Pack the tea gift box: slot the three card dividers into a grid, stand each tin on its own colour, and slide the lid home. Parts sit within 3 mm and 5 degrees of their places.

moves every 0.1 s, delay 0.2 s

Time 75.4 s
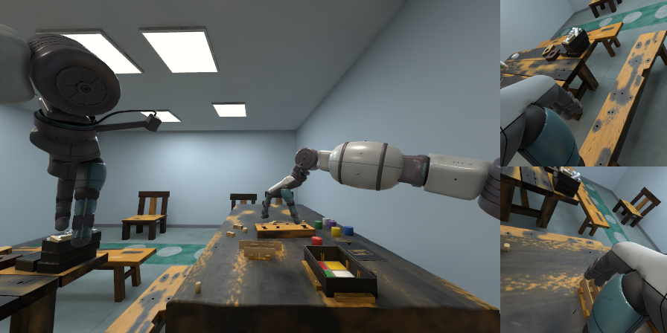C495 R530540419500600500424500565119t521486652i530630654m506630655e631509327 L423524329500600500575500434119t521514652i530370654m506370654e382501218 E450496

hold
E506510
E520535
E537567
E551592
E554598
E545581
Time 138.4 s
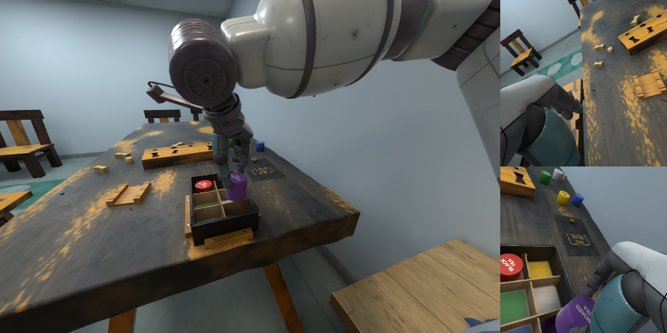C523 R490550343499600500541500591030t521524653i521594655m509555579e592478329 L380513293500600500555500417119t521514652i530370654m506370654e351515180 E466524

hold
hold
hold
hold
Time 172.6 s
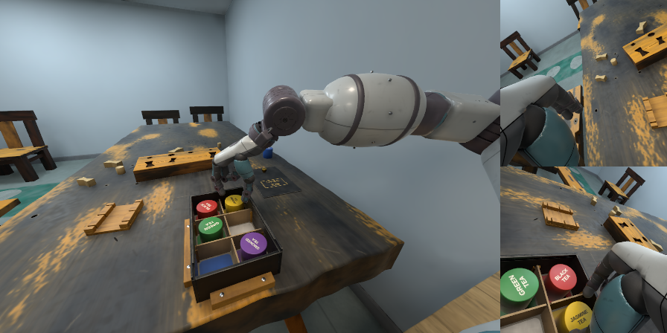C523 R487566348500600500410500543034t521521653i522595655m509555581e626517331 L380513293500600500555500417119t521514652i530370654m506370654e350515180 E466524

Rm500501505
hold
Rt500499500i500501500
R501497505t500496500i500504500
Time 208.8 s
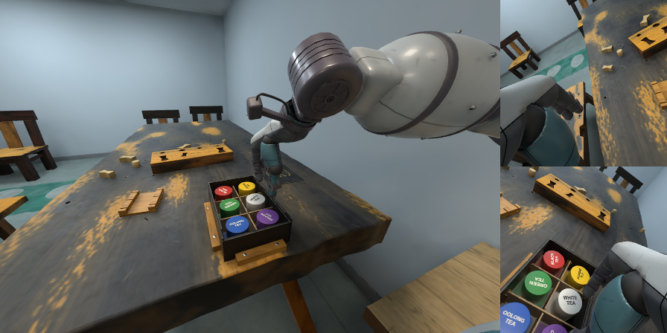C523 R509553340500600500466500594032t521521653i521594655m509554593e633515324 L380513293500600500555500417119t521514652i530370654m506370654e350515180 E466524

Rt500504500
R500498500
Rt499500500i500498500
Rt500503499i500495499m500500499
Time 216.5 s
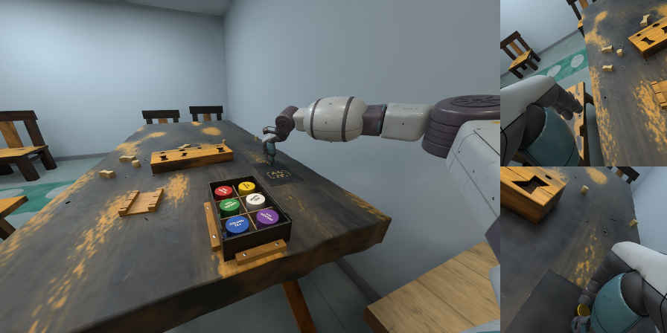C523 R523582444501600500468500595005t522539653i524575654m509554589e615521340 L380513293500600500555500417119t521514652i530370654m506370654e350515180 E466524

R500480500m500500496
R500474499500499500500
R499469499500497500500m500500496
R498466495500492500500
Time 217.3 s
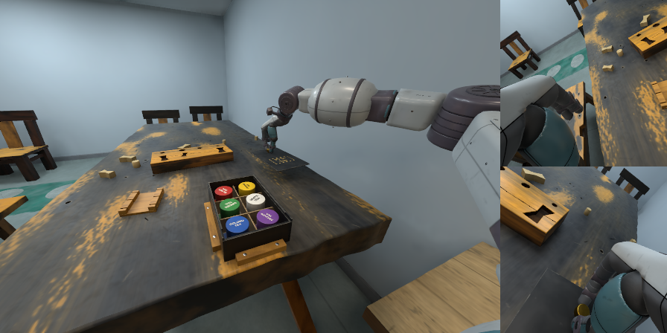C523 R522564442500600500458500591005t522539653i524575654m509554581e616516338 L380513293500600500555500417119t521514652i530370654m506370654e351515180 E466524

R488492466499481500500
R487497465499480500500
R487500465499480500500e509510497
R487501465499480500500e508509497
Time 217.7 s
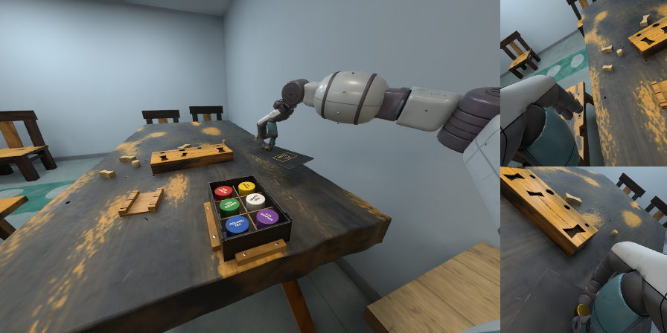C523 R517557428501600501433500574005t522539653i524575654m509555579e620517335 L380513293500600500555500417119t521514652i530370654m506370654e350515180 E466524

R487501465499480500500e506508498
R487500465499480500500
R487501464498481500500
R487500465498481500500
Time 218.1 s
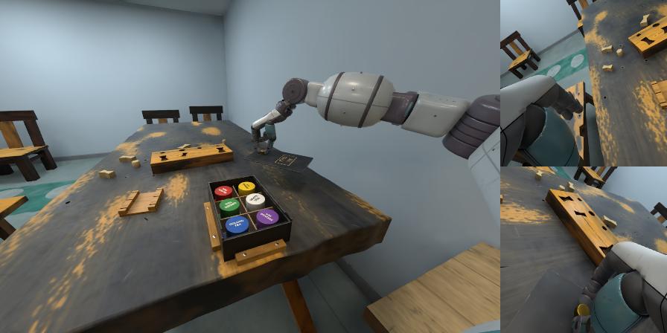C523 R512558414500600502414500552005t522539653i524575654m509555579e624521334 L380513293500600500555500417119t521514652i530370654m506370654e350515180 E466524

R487500465499480499500
R487501465499480499500
R487501464499480500500
R487501464498480500500
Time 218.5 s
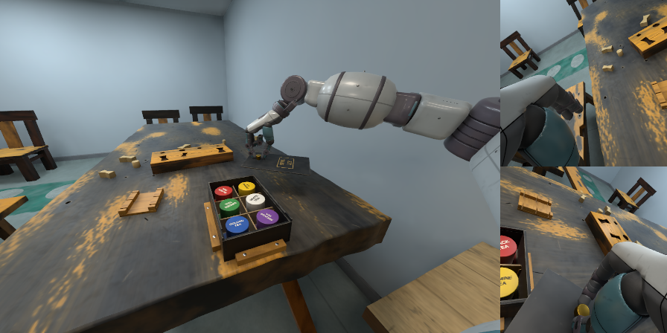C523 R507558399501600502403500526005t522539653i524575654m509555579e625522333 L380513293500600500555500417119t521514652i530370654m506370654e350515180 E466524

R487501464498480500500
R486501465499480500500
R486500465499481500500
R487500464499481499500e492500506
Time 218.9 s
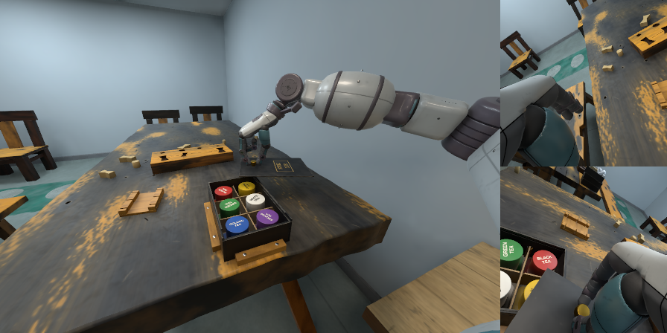C523 R501558385500600501400500498005t522539653i524575654m509555579e624522334 L380513293500600500555500417119t521514652i530370654m506370654e350515180 E466524

R487500464499480499500
R487501465499480499500
R487501465499480500500
R487501464499480500500
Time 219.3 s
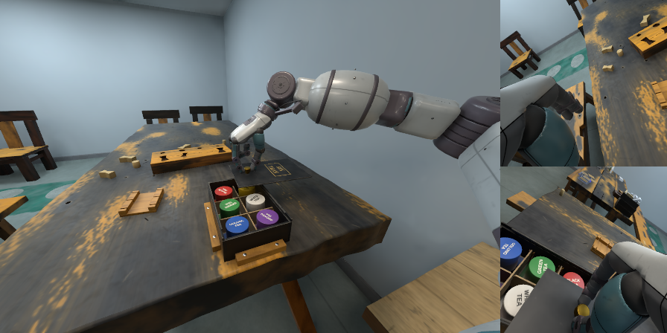C523 R496558370500600502405501470005t522539653i524575654m509555579e621522336 L380513293500600500555500417119t521514652i530370654m506370654e350515180 E466524

R487501464499481499500
R487500465499481499500
R487500466499481499500
R488500469499482500500
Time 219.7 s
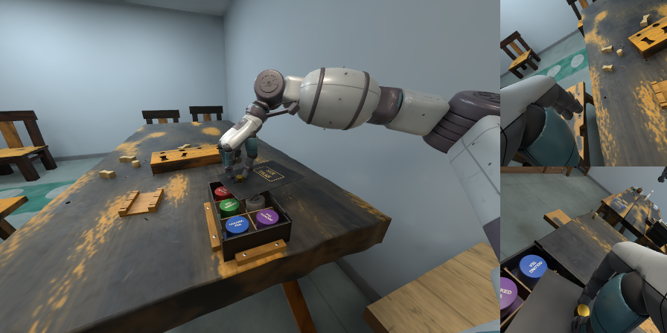C523 R491558355501600501417501445005t522539653i524575654m509555579e616519338 L380513293500600500555500417119t521514652i530370654m506370654e350515180 E466524

R489501470499485500500
R490501472499489500500
R491501473500492499500
R492502478e492499504
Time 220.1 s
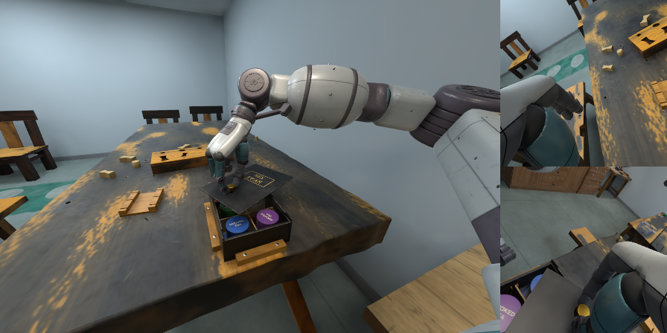C523 R486558342500600501432501426005t522539653i524575654m509555579e610516342 L380513293500600500555500417119t521514652i530370654m506370654e350515180 E466524

R494504484500498500500
R497504492
hold
hold
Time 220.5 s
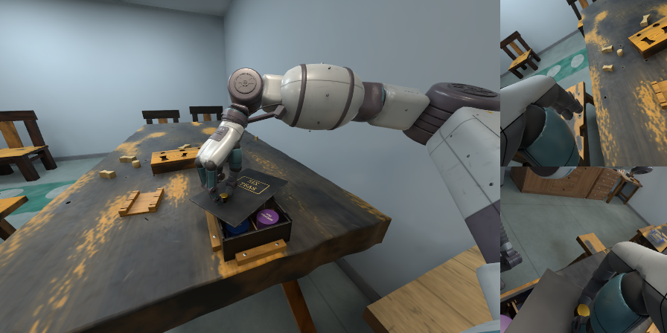C523 R483560334501600501437502422005t522539653i524575654m509555579e606515343 L380513293500600500555500417119t521514652i530370654m506370654e351515180 E466524

hold
hold
R500502500
R501504499
R501506499500501500500
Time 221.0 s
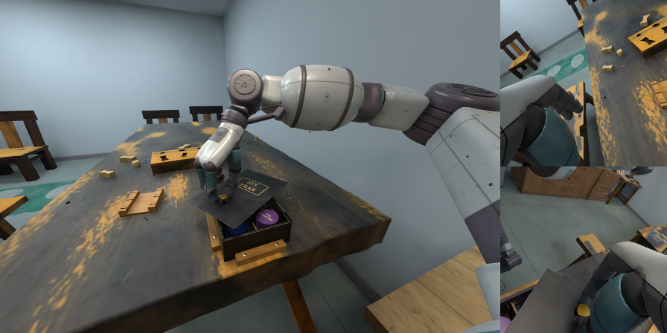C523 R483560334501600501437501423005t522539653i524575654m509555579e606515343 L380513293500600500555500417119t521514652i530370654m506370654e350515180 E466524

R501506500t503518495m500501499
R500506500500502500500
R499505500
R499505500
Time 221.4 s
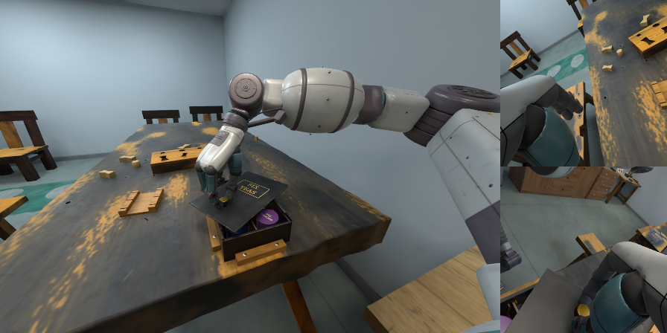C523 R483562334501600501436501423006t522539653i524575654m509556579e607516343 L380513293500600500555500417119t521514652i530370654m506370654e350515180 E466524

R499506500
R500506500501501500500
R500506500
R500500500500500500500
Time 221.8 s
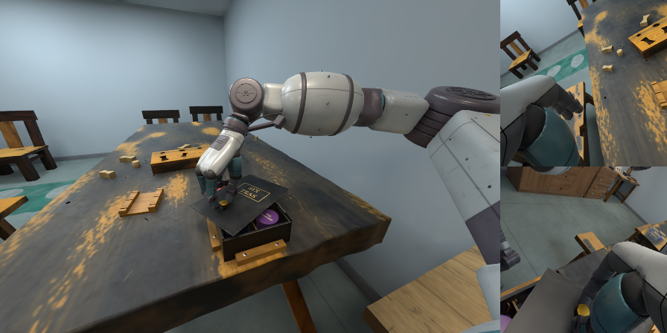C523 R483564334500600501435501424006t522539653i524575654m509556578e607517343 L380513293500600500555500417119t521514652i530370654m506370654e350515180 E466524

hold
hold
hold
hold
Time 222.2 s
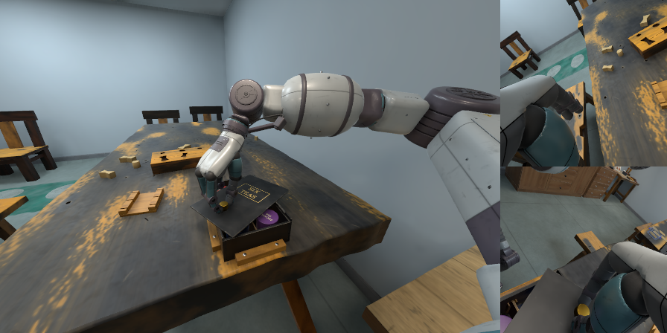C523 R483565334500600501435501424006t522539653i524575654m509556578e607517343 L380513293500600500555500417119t521514652i530370654m506370654e350515180 E466524

hold
Rt502514496i502487496
Rt501505499i501496499
Rt500499500i500501500
hold
Rt500499500
Rt500499500i500501500
Rt500497500i499503500
Rt500493500i499508500m500499504
Rt500493500i498511500m500498509
Ri498511500m500498509
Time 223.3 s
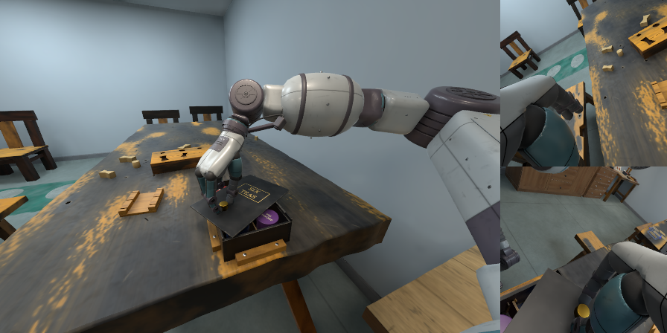C523 R483565334500600501435501424010t522536653i524577655m509556578e607517343 L380513293500600500555500417119t521514652i530370654m506370654e350515180 E466524

Ri498508500m500500508
Rm500500506
R500500500m500500503
R502496499i499500500m500500502
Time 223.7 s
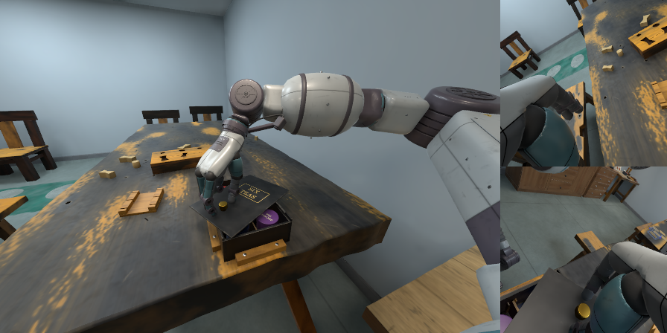C523 R483565334500600501435501424022t522530653i522590654m509554588e607517343 L380513293500600500555500417119t521514652i530370654m506370654e350515180 E466524

R503493498500503500500i500499500
R502494498500517501500i500496500
R501498499500532501500
R501499499500540501500
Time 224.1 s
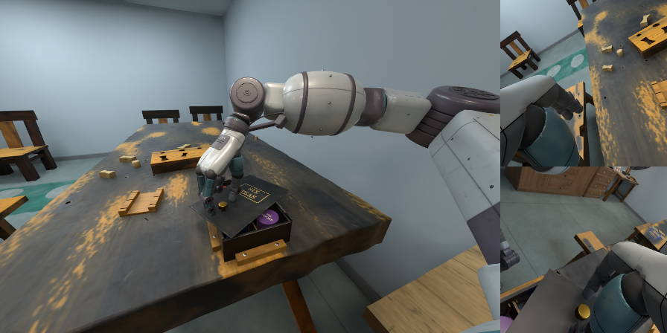C523 R483563333500600501434501425023t522529653i522591655m509554592e608517342 L380513293500600500555500417119t521514652i530370654m506370654e350515180 E466524

R501499499500542501500i500498500
R500500499500542501500e523500484
R500500500501540501500
R500500500501539501500
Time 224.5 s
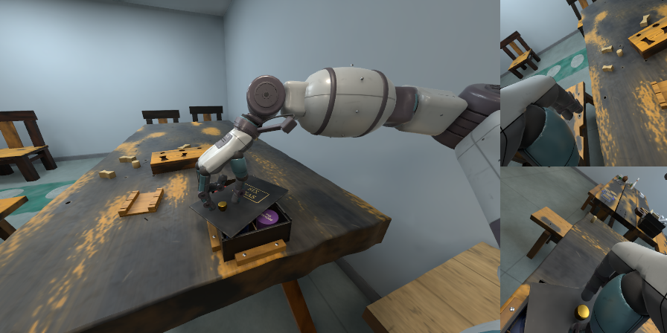C523 R483563333501600501405501467021t522529653i522587655m509554592e618516336 L380513293500600500555500417119t521514652i530370654m506370654e350515180 E466524

R499499500501539501500
R499499499500539501500e498485496
R499499499501539501500
R500500500501540501500
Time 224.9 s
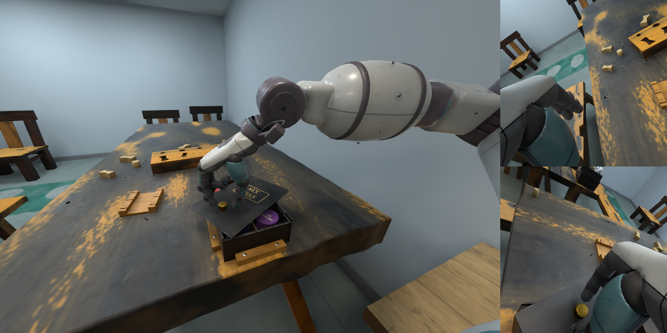C523 R484563333501600501403501523021t522529653i522587655m509554592e623513331 L380513293500600500555500417119t521514652i530370654m506370654e350515180 E466524

R500500500501542500500
R499500500501544500500e463458503
R499500499501547500500
R499501500501549500500
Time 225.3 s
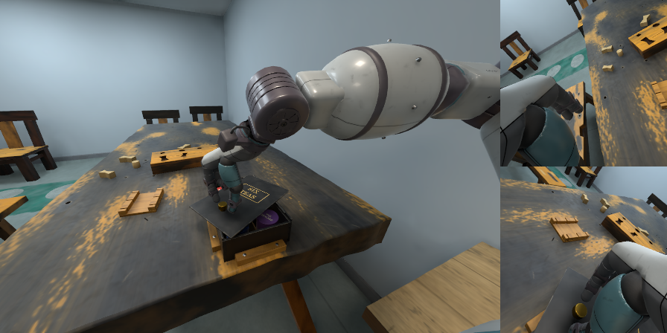C523 R484563333500600500431500572021t522529653i522587655m509554592e617502331 L380513293500600500555500417119t521514652i530370654m506370654e350515180 E466524

R499500500501552499500e433447498
R499500500500555499500
R499500500500556499500
R500500500500553498500e436468494
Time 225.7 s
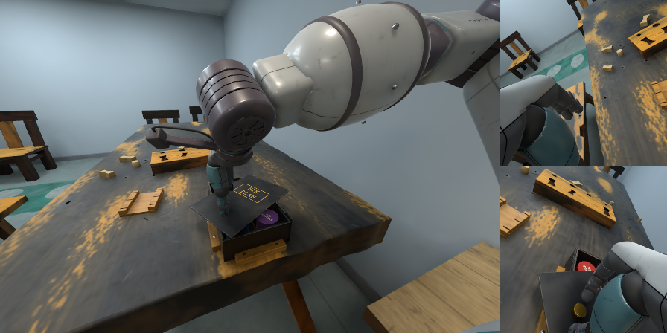C523 R484563333499600500493499600021t522529653i522587655m509554592e596483331 L380513293500600500555500417119t521514652i530370654m506370654e350515180 E466524

R500500500501542498500
R500500500501523498500
hold
hold
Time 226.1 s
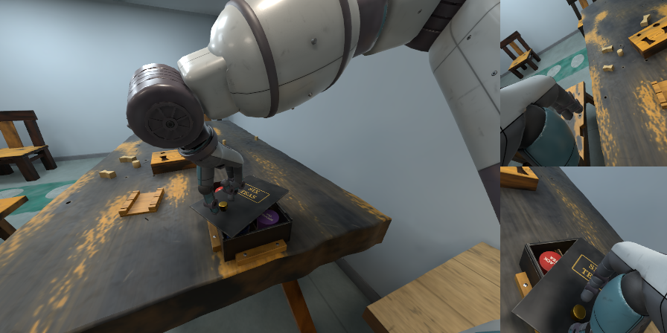C523 R484563333499600501561500580021t522529653i522587655m509554592e573470329 L380513293500600500555500417119t521514652i530370654m506370654e351515180 E466524

hold
R500501500
R499504500501500499500
R499506499503500498500
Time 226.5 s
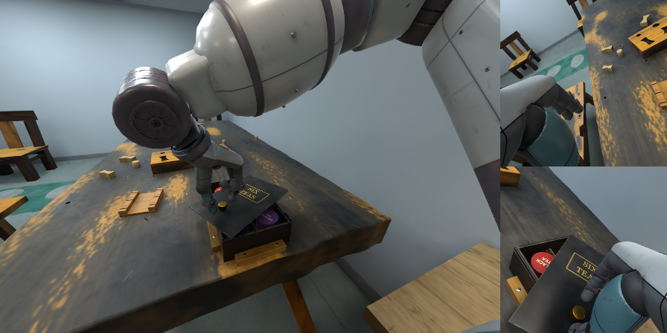C523 R483563333500600502566499575021t522529653i522587655m509554592e570469328 L380513293500600500555500417119t521514652i530370654m506370654e350515180 E466524

R499506499503500497500e489503504
R499505499503499497500e491509509
R499506500502499497500e492511511
R501500501499500501500e501498497
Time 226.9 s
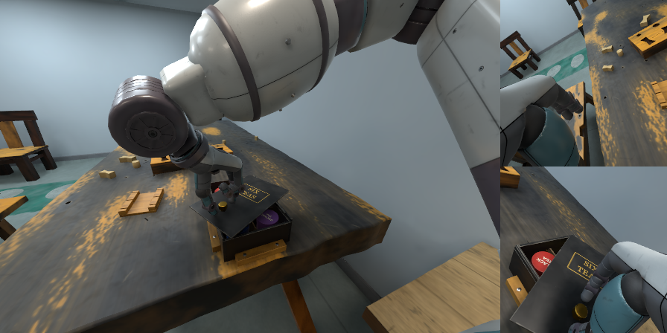C523 R483565333503600505566495575021t522529653i522587655m509554592e567469329 L380513293500600500555500417119t521514652i530370654m506370654e350515180 E466524

Rt499500500e504495494
hold
hold
hold
